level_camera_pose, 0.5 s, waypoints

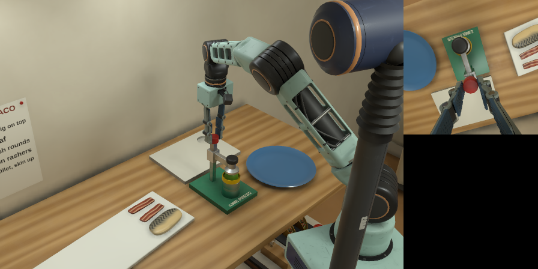R 46 824 1273, 0 100 0, -76 0 -65, 31. Base. Camera 1025, 1 54 84, 100 -1 0
R512706568500600500424500435031 B500500500

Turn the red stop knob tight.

R512705568500600500423500437052
